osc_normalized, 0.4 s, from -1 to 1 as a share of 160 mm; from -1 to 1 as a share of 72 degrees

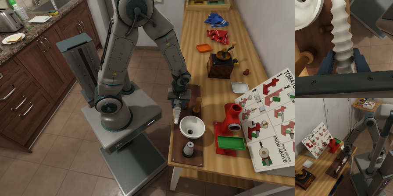R 194 304 893, 0 1 -100, -75 -66 -1, 38. Base. Camera 525 -91 1571, -55 34 -76, 60 80 -8

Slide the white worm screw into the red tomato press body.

[0.275, -0.037, 0.312, 0.000, 0.000, 0.000, 0.48, 0.000, 0.000, 0.000]
